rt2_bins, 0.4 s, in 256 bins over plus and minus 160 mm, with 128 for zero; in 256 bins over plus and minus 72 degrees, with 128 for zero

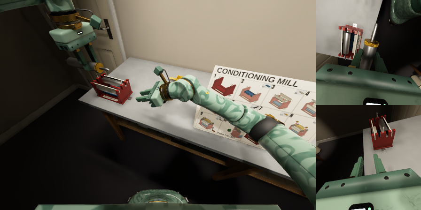R 514 77 148, 30 83 -48, 94 -34 0, 30. L 556 257 277, 1 -1 -100, -94 33 -1, 34. Base. Head 0 50. Camera 178 0 486, 64 0 -77, 0 -100 0

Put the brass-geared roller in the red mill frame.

0 132 131 127 128 128 128 184 132 128 123 128 128 128 199 128 128 128 128 128
